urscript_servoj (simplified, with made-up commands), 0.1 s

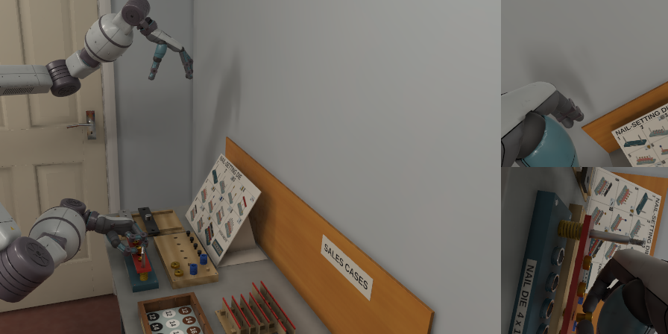R joints 44 43 -76 117 -30 -90 23, 585 -213 84, 45 -78 -43, 88 48 3, 4, tips 25 40 133, 27 73 136, 9 56 78. L joints 93 29 -47 90 50 -103 41, 800 131 587, 0 0 -100, -100 0 0, 119, tips 22 14 152, 30 -130 154, 6 -130 154. Torso joints 547. Base. Camera 236 -1608 888, 44 83 -34, 89 -45 5
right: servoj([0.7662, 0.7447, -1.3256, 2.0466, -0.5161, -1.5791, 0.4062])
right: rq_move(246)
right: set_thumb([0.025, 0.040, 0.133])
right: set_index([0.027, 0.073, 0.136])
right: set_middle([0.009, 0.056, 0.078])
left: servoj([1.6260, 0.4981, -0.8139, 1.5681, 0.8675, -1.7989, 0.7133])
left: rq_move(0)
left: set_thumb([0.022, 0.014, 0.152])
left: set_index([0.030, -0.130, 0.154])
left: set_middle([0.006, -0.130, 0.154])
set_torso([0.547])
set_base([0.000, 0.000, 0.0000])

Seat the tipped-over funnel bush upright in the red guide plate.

right: servoj([0.7723, 0.7549, -1.3303, 2.0517, -0.4897, -1.5516, 0.3795])
right: rq_move(255)
right: set_thumb([0.026, 0.047, 0.130])
right: set_index([0.028, 0.067, 0.133])
set_base([0.000, 0.000, -0.0002])
